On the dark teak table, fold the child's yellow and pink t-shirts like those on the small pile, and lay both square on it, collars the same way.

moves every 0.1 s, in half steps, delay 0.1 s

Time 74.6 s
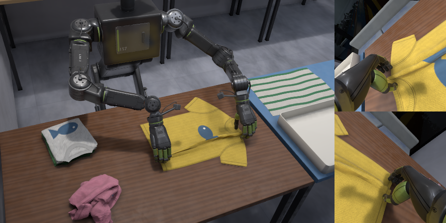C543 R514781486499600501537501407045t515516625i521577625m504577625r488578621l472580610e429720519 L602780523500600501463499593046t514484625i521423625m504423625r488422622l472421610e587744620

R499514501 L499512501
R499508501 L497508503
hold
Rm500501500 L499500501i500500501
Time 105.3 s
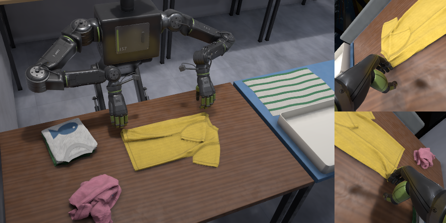C543 R467775531494599516535517408038t515520624i521573625m504573626r487574622l472576609e387716524 L559773565496599513465487593038t515480624i521427625m504427626r488426622l472424610e592736646

R502468496499500499500 L500468494496500498500r500499500
R502468493496500498500i500501500m500501500r500501500l500502500 L500470494496500498500m500498500r500498500l500499500
R502470493496500498500t500499500 L502468493496500498500
R502470490t500499500i500502500m500502500r500501500 L503468489496500498500t500501500i500499500l500498500
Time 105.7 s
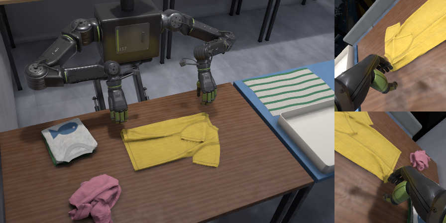C543 R467768530495599514535515407040t515519624i521574625m504574626r487575622l472577610e387712524 L559767564496599510465489593041t515481624i521425625m504425626r488425622l472423610e593735645

R502470487497500500500 L503470486496500498500
R505470485496500498500t500499500r500502500l500501500 L503472486496500498500t500502500i500499500m500499500r500499500
R505472485t500499500 L503472486496500498500
R503476486499500499500t500499500 L505474485i500499500l500499500
